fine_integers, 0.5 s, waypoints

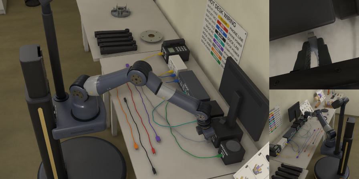R 627 -371 40, 28 0 -96, 0 -100 0, 16. Base. Camera -38 -1305 1280, 21 73 -65, 96 -26 2
62666,-37132,4006,-31097,-24,-4428,1598,0,0,0

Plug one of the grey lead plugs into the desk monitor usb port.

63691,-37109,4044,-31057,-16,-4426,0,14,-4,3
